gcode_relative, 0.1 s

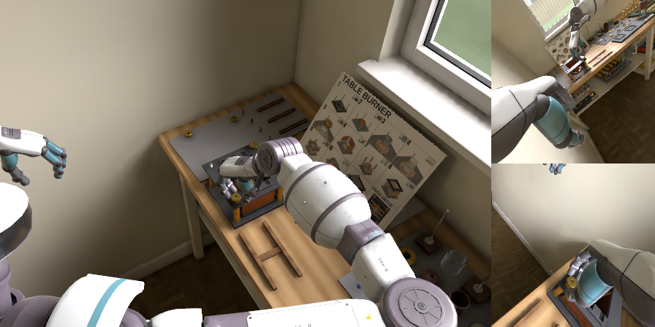R 601 -307 138, 1 0 -100, 49 87 1, 27, tips 21 35 153, 34 83 155, 9 81 154. L 500 178 255, 1 0 -100, -50 86 -1, 58, tips 21 -19 153, 30 -97 154, 6 -97 155. Base. Camera -123 -447 1100, 66 10 -75, 15 -99 0

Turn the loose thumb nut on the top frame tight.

T1 G91 G1 X0.2 Y0.4 Z-0.2 A-0.1 B0.1 C9.1 S26.9
T2 G91 G1 X0.0 Y0.0 Z0.0 A0.0 B0.0 C0.0 S57.7
